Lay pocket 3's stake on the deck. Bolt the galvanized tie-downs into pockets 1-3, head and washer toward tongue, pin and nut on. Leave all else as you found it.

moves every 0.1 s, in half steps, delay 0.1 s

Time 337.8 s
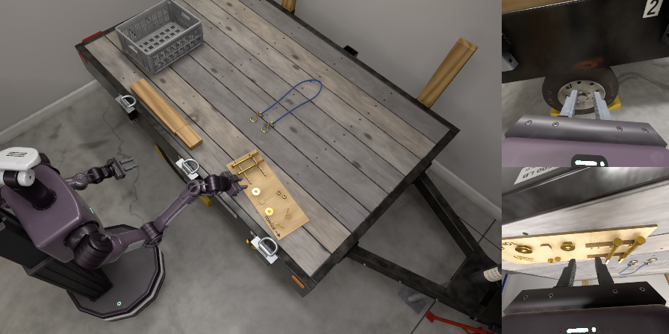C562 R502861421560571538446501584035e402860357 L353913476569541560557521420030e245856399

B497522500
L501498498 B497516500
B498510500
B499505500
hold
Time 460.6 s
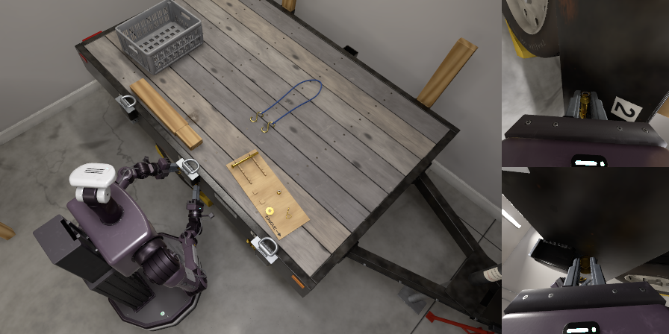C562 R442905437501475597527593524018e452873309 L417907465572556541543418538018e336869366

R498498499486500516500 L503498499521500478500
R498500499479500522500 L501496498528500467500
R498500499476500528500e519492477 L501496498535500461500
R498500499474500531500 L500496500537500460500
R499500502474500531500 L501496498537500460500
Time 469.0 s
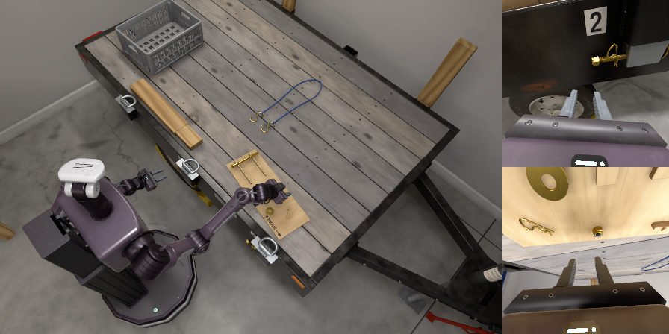C562 R551861412560571538446500584036e452860349 L395913460568542560557522420030e301854367

B478553498
B476557498
B474559498
B474559499
B475559498
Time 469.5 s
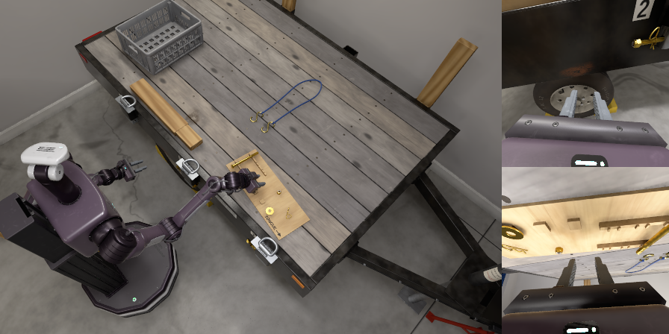C562 R520861425560571538446500584036e423860362 L365913474569542559556521420030e272854381

B476557498
B477553498
B479548499
B483541499
B486534499
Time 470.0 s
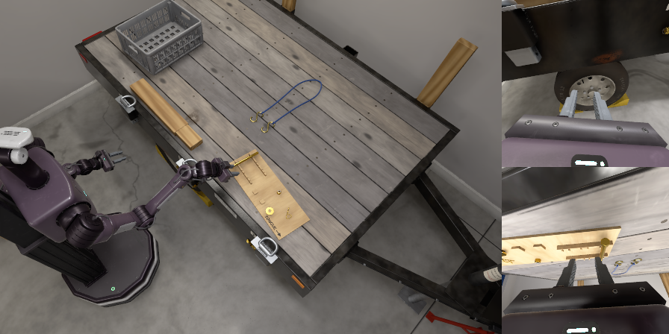C562 R491861438560570537447500585036e392860375 L336913487569542559555521420030e241854395

B489525499
B493515499
B497506500
hold
hold
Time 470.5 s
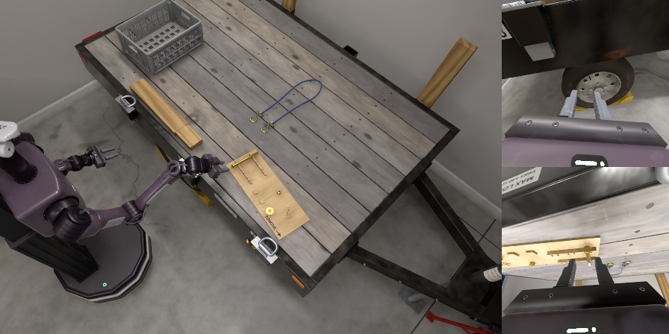C562 R482861441560570537447500585036e380860380 L327913491569542559555521419030e230854401

hold
hold
hold
R499498497
hold
hold
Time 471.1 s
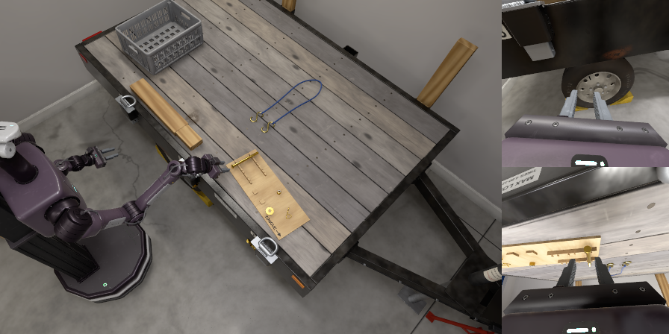C562 R482861441560571537447500585036e380860380 L327913491569542559555521420030e230854401

hold
R503506503
R507516509500498500500
R514528515
R521536520500498500500
R521536520
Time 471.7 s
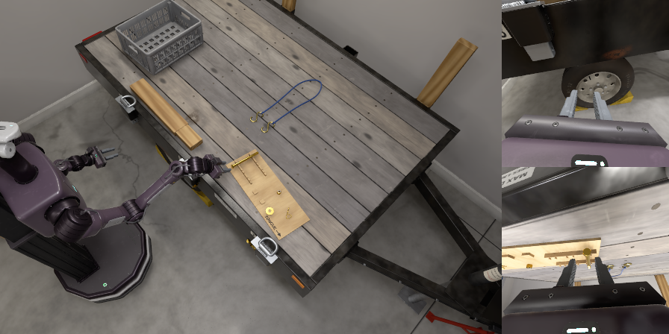C562 R484865443560571538446500584036e380859382 L327913491569542559555521420030e230854401

R519528517
R516520510
R511512506
hold
R500500500
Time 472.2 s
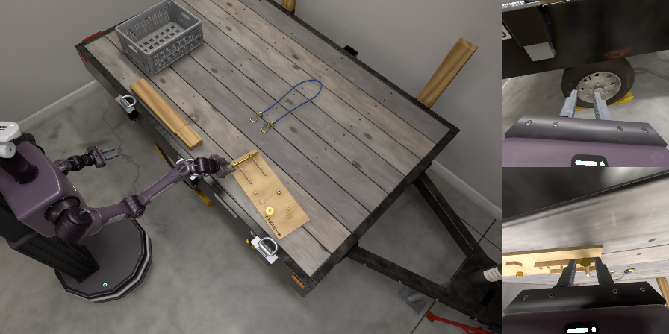C562 R489873448559571538446500584036e380856386 L327913491569542559555521420030e230854401

hold
hold
R499498497500498500464
hold
hold
hold
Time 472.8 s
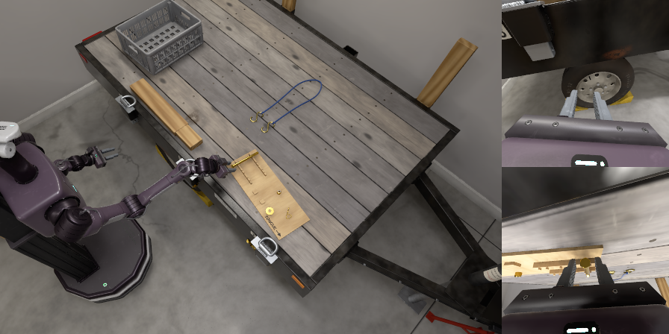C562 R489873448559571539445500584034e380856386 L327913491569542559555521420030e230854401

hold
hold
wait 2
R501488498
R501476498
R500458500
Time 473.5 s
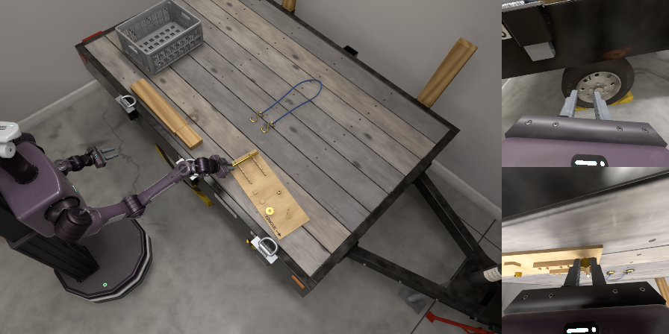C562 R489873448559571538445500584018e381856386 L327913491569542559555521420030e230854401

R498448499
R498454499
R499470497
R499482497
Re504502495
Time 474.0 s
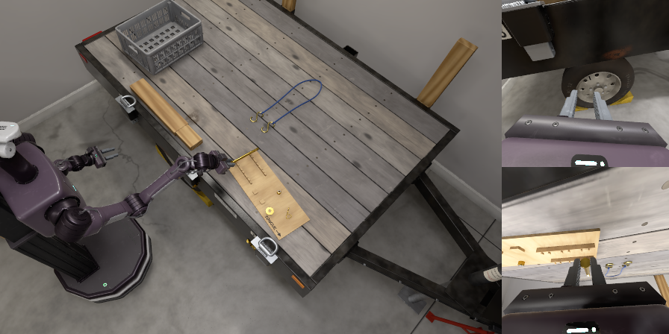C562 R489862448559571538445500584018e384854387 L327913491569542559555521420030e230854401

hold
hold
hold
R498490499e499492502 L498492499e501494503
R498480499e499480502 L498482499e501484503
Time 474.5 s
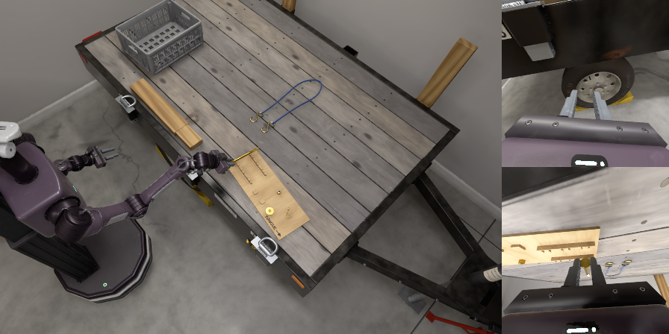C562 R489862448559571538445500584018e384854386 L327913491569542559555521420030e230854401

R498468499e499470502 L498470499e502472501
R499458497e500462500 L499460497e502464501
R499448497e502456501 L501450498e500458500
R499446497e504454501 L501448498e499458502
R498450499e501456503 L498452499e499460502
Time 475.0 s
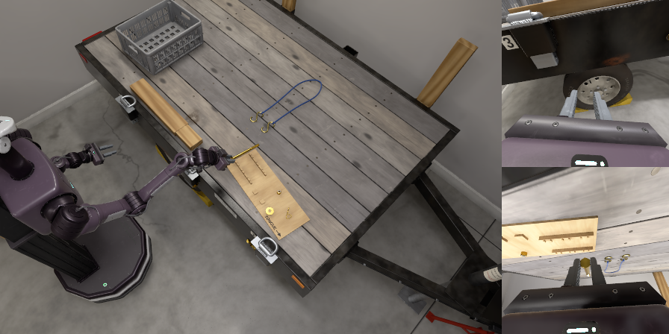C562 R489852448559571539445500584018e385845386 L327904491569542559555521420030e229845401

R500458500e499460502 L498460499e502462501
R498460499e499460502 L498462499e504464501
R499458497e499460502 L500460500e501462503
R499456497e499460502 L501458498e501462503
R499458497e500460500 L499458497e502462501
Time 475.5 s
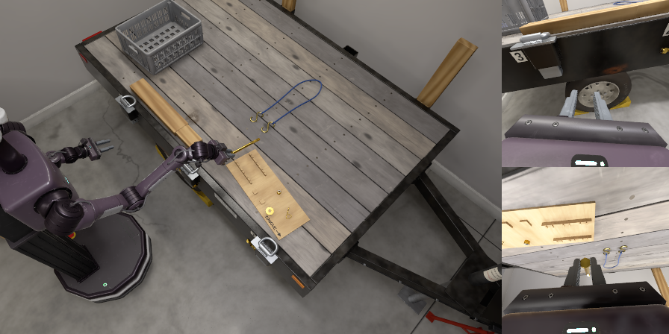C562 R489840448559571538445500584018e385834386 L327892491569542559555522420030e229834401

R499458497e500460500 L498458499e502462501
R498458499e499460502 L498460499e501464503
R498460499e499462502 L498464499e501464503
R498458499e499460502 L499462497e501464503
R499458497e499460502 L501460498e501464503
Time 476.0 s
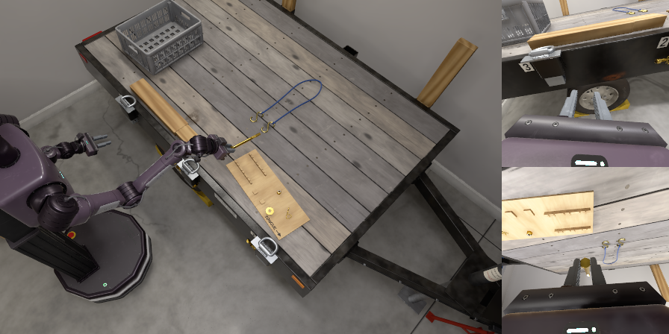C562 R489829448559571538445500584018e385823386 L327881491569542559555521420030e229823401

R499460497e499460502 L500460500e503464503
R499466497e496462501 L498466499e503466503
R498476499e496468501 L498478499e505472504
R498488499 L499490497
hold
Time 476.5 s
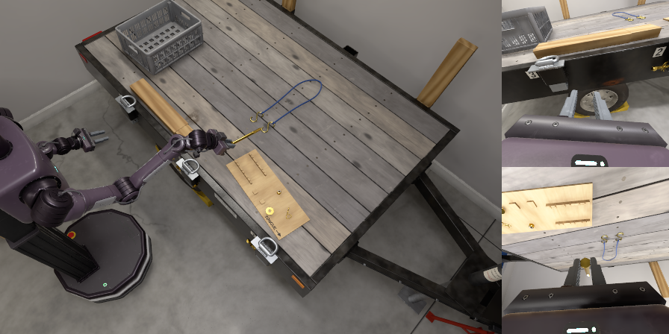C562 R489820448559571538445500584018e385813386 L327872491569542559555521420030e229812401

hold
hold
hold
R499496497501502492500 L509500505499502504519
R498496499497502484500 L522502510496506511500
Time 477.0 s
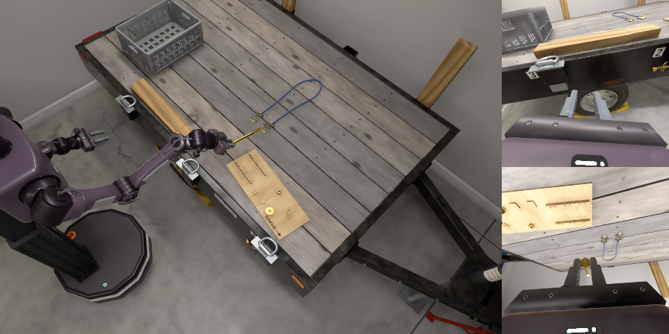C562 R489820448559571538445500584018e384812386 L327872491569542559555521420030e229812401

R499496504492502474500e486514493 L542504519493510521500
R499494502488504462500 L562504528490514528500
R499492504485506450500 L584504533487522538500
R497490503482506443500 L596500535487530544500
R492490504481502440500 L598494536487534544500
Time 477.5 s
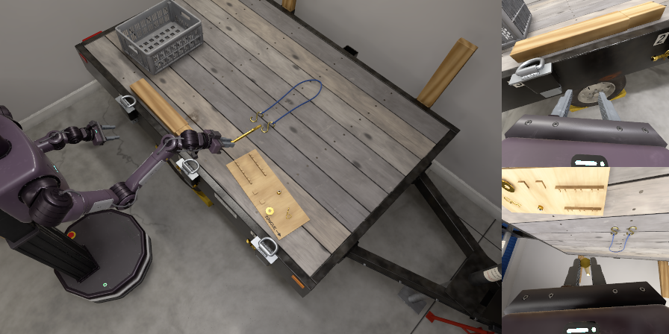C562 R489819449579553530452524584018e380818381 L342873498564561546539526412049e237823417

R489490502481498440500 L596490535487534542500e640544614
R483490500482494441500 L593486532489538543500e685530577
R480488497481490440500 L594482528492544542500e710508554
R472488495481486440500 L591480523492550542500e697476562
R465488492481482440500 L581478522492552542500
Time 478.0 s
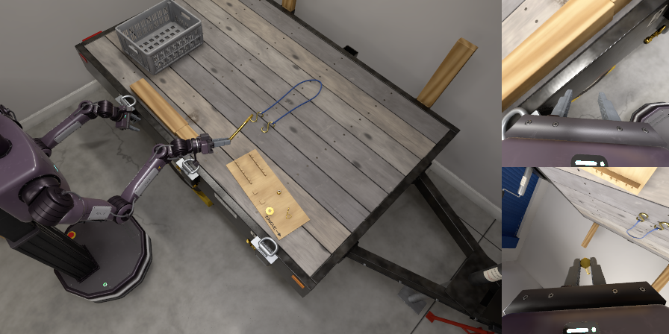C562 R486817450596507528474561575018e378825368 L368872508544588519495523403049e278833443

R453488490481478440500 L567472526496552541500
R446490485481474440500 L552470527499550540500
R439490481482468443500 L536470525500544536500
R430492476482464447500 L522472522500536530500
R421494471484460450500e535472404 L512478515501526522500
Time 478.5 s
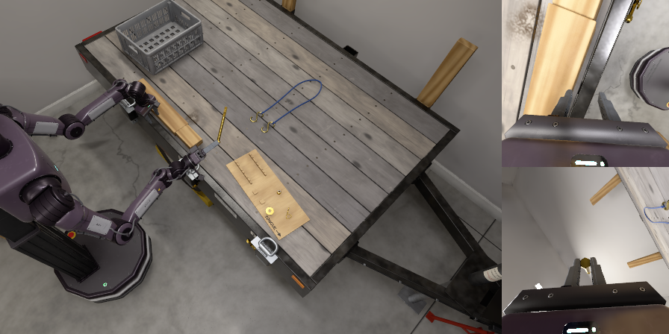C562 R472816447577464552499581558018e381827346 L386865515511599501444507418049e313813465

R414496468483454452500 L506486508500516513500
R409498462485450457500 L501492504501508504500
R405500456487450464500
R411498458490454469500
R423498465491458476500 L499498497500500500500
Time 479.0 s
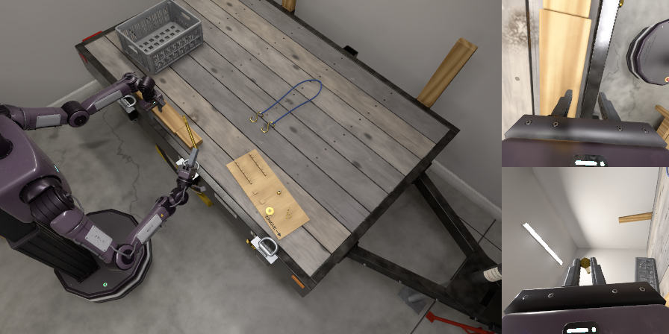C562 R448817437527451583512587548018e389817319 L389862518500600500432500427049e318804472

R445498475493470483500
R467496484498482489500
R484494492499490496500
R494494498
hold
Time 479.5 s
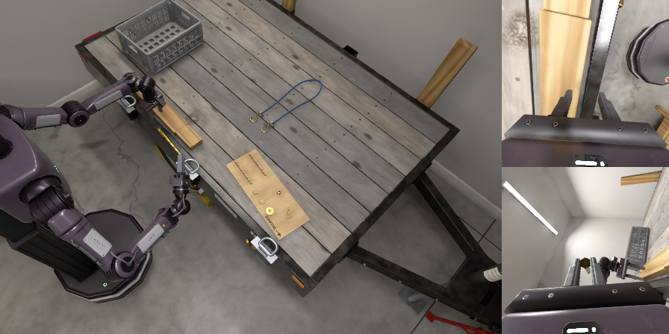C562 R435817431498454589512588546018e393809311 L389862518500600500432500427049e318803472

hold
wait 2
L494498498
R496494501
R495494502
L496496499
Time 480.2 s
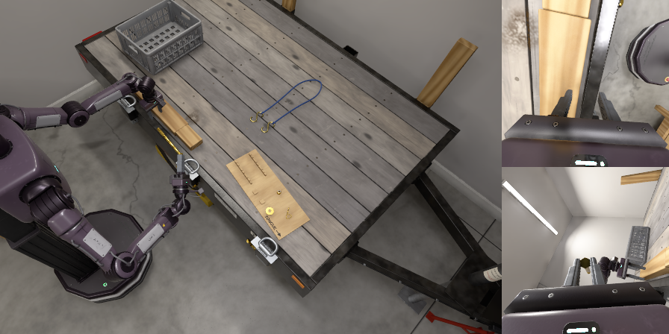C562 R435817431498454589512588546018e394808311 L389862518500600500432500427049e318804471

hold
R498496499
hold
B500497500
B501491500
B502486500
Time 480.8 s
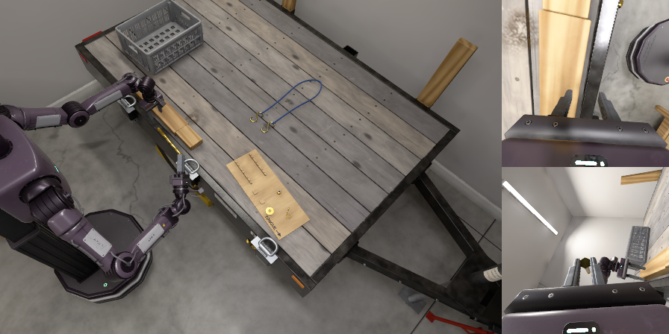C562 R435817431498454589512588546018e394808311 L389862517500600500432500427049e319804471

B502481500
B502476500
B503471500
B504467500
B504463500
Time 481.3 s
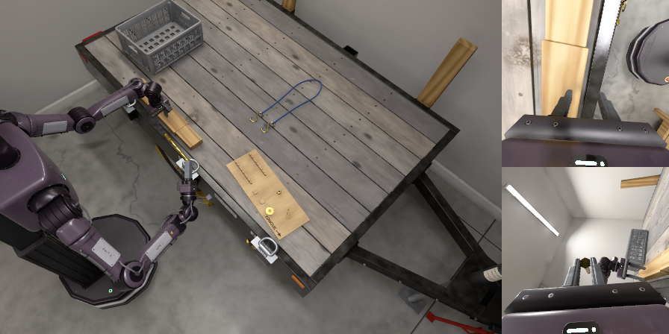C562 R445817422498454589512588546018e403808303 L399862508500600500432500427049e327804463

B504459500
B505455500
B506452500
B506448499
B506445499
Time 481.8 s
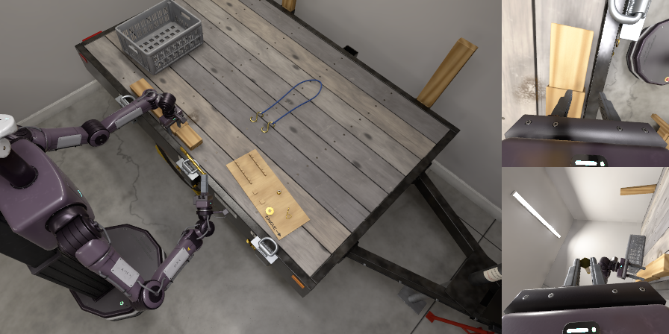C562 R466817403498454589512588546018e425808283 L420862490500600500432500427049e350804443

B506442500
B507440500
L496498499 B507438500
B507437500
B507435500
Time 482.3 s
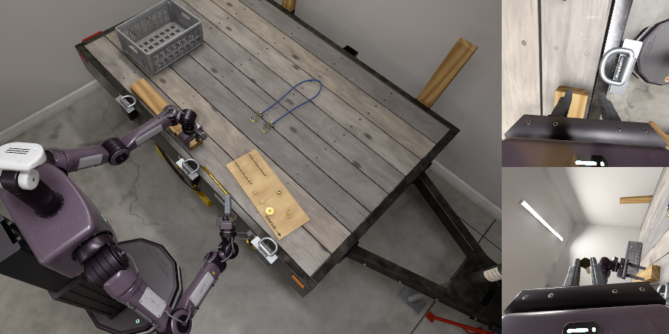C562 R489817382498454589512588546018e445808265 L443862469500600500432500427049e370804425

B507434500
B507433500
B507433500
B507434499
B507435499
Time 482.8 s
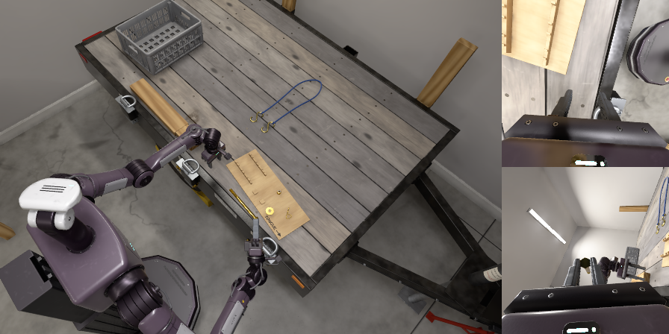C562 R520817355498454589512588546018e478808235 L474862441500600500432500427049e403804395

B507437500
B507438500
B507440500
B506442500
B506444500
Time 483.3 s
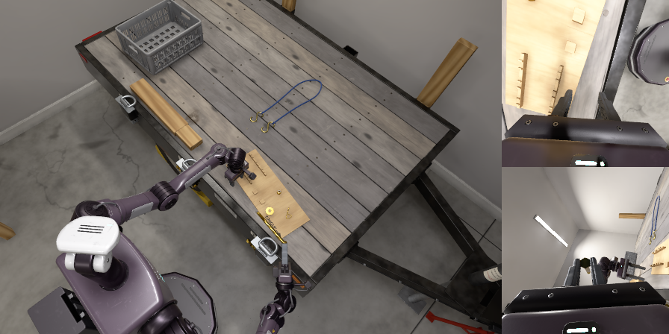C562 R543817334498454589512588546018e499808216 L497862420500600500432500427049e424804377

B506447500
B506451500
B505454500
B504458500
B504462500
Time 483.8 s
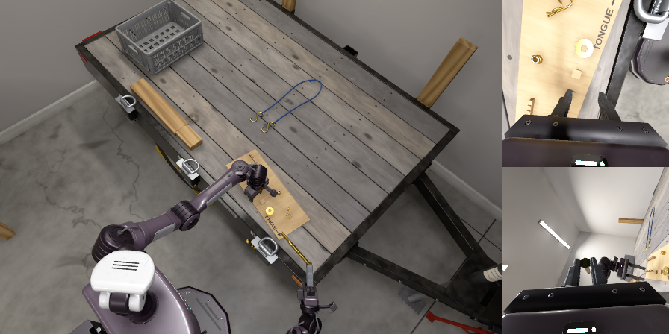C562 R564817315498454589512588546018e521808196 L518862401500600500432500427049e446804357

B504466500
B503471500
B503476500
B502481500
B501485500
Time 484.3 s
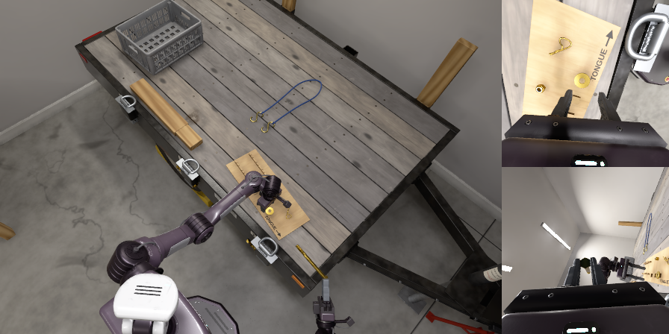C562 R577817303498454589512588546018e534808184 L531862390500600500432500427049e459804345

B501490500
hold
hold
hold
hold
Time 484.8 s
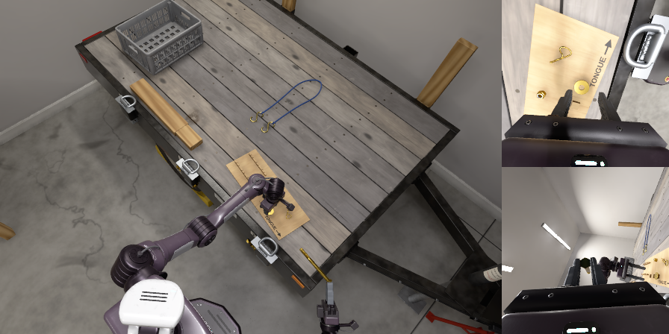C562 R579817301498454589512588546018e538808181 L533862388500600500432500427049e462804342

hold
hold
hold
hold
hold
L497506501
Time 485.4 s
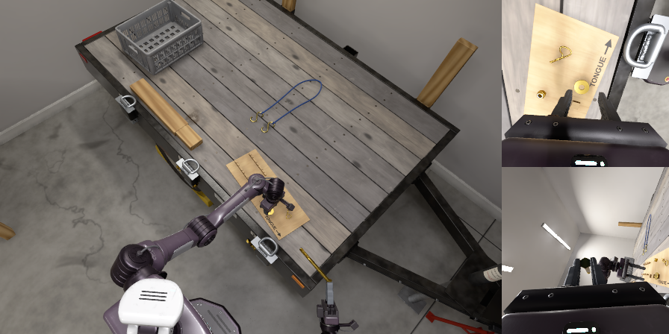C562 R579817301498454589512588546018e537808181 L533862388500600500432500427049e462804342

L497516503
L497530508500498500500
L499542510
L497544509500498500500
L496536505
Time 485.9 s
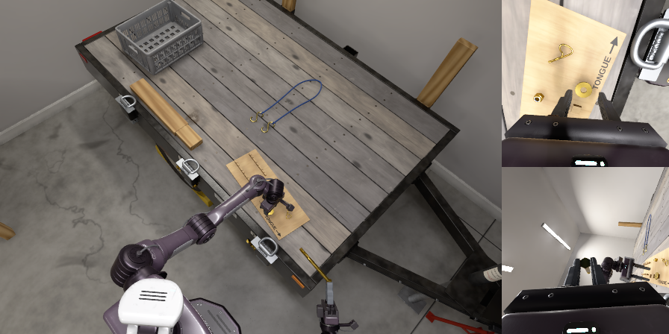C562 R579817301498454589512588546018e537808181 L533869389500600500432500426049e462802344

L497524501
L496516499501500498500
L497508497
hold
hold
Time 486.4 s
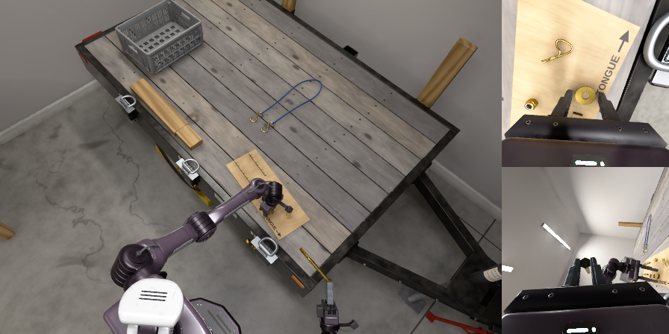C562 R579817301498454589512588546018e537808181 L533876390500600500433500426049e462801345

hold
hold
L496498499500500500485
hold
hold
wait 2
